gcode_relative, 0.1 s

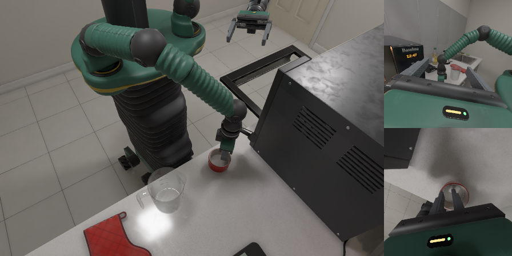R 541 -1 58, 0 1 -100, 58 -82 -1, 23. L 376 205 398, 51 -86 -7, -86 -50 -13, 110. Camera 823 -428 871, -45 40 -80, 64 76 2

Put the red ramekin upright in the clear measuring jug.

T1 G91 G1 X-0.7 Y-1.4 Z3.9 A0.0 B0.0 C0.0 S23.2
